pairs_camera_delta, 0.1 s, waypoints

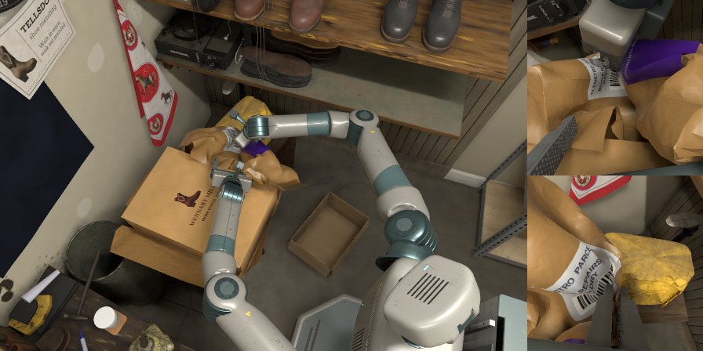R -88 -157 1481, -28 -1 96, 67 -71 19, 7. L -113 -42 1398, -5 -42 91, 97 18 14, 109. Camera 2000, -2 -49 -87

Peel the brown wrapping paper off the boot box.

R: position x=+16 y=-35 z=-9 rotation rx=+7.0 ry=+1.5 rz=+1.4 grip=-2 | L: position x=-4 y=+5 z=+4 rotation rx=-0.9 ry=-0.2 rz=-1.6 grip=-1
